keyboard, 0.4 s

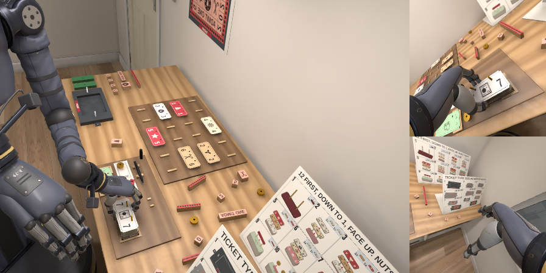R -201 475 314, 0 100 0, 92 0 -39, 96, tips 15 -12 123, 21 106 124, 4 106 125, -13 107 122, -28 104 102. L -170 828 622, 2 100 0, -91 2 -42, 47, tips 15 -14 124, 24 -76 125, 6 -76 125, -10 -42 56, -22 -42 51. Base. Camera 882, 6 64 77, 100 -10 0

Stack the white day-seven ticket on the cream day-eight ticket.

L> f3 x15
